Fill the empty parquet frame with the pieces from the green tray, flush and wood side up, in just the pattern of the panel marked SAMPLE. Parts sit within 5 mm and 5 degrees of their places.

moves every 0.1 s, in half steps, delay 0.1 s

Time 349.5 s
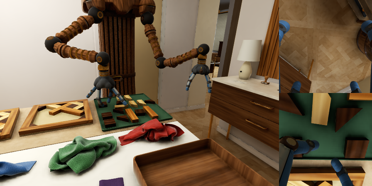C518 R449592491499600501459501409046t500467679i646500658m500533679r354500658e356503533 L617580549500600500410500456195t500610679i610500679m500390679r390500679e551544623

R577506498e566512472
R558508498e553510481
R536512497e536508492
R518514499e521508497
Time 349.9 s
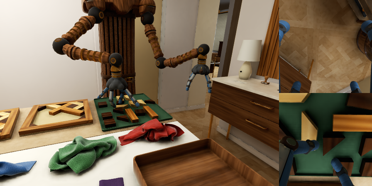C518 R467593490499600501460501409046t500467679i646500658m500533679r354500658e371505527 L617580549500600500410500456195t500610679i610500679m500390679r390500679e551544623

R507508502499502499500
hold
hold
hold
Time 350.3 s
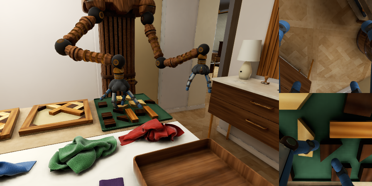C518 R470595490500600501459500409046t500467679i646500658m500533679r354500658e374507527 L617580549500600500410500456195t500610679i610500679m500390679r390500679e551544623

R499506501
R499514501
R500520500
R500522500
